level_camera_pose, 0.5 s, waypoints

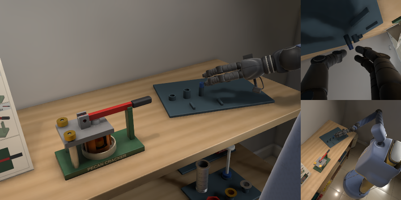R 198 404 922, -90 35 28, -42 -45 -79, 23, tips 0 -23 177, 15 22 178, -15 22 178. Camera 481, -2 46 89, 100 4 0
R550601480410535528458455421023t500500500i500500500m500500500

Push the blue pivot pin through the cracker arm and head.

R544604483410535528458455421022i500499500
